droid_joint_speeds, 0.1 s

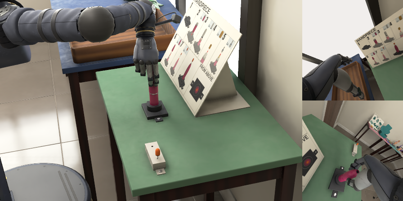R joints 109 56 -117 108 84 -111 159, 452 -380 118, 0 0 -100, -37 -93 1, 22, tips 16 27 124, 24 63 125, 7 64 125, -10 43 56, -22 42 51. L joints 115 15 -82 97 79 -96 80, 508 -23 334, 0 0 -100, -100 0 0, 96, tips 15 12 123, 21 -106 124, 4 -106 125, -13 -107 122, -28 -104 102. Torso joints 605. Base. Camera -37 -1609 822, 31 80 -51, 92 -39 -6

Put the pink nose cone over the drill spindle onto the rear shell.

[-0.01, 0.00, -0.01, 0.02, -0.03, 0.02, -0.03, 0.93, -0.001, -0.016, 0.006, -0.001, 0.010, 0.004, 0.000, 0.000, 0.000, 0.000, 0.000, 0.000, 0.000, 0.000, 0.000, 0.00, 0.00, 0.00, 0.00, 0.00, 0.00, 0.00, 0.00, 0.000, 0.000, 0.000, 0.000, 0.000, 0.000, 0.000, 0.000, 0.000, 0.000, 0.000, 0.000, 0.000, 0.000, 0.000, 0.000, 0.000, 0.000, 0.00]
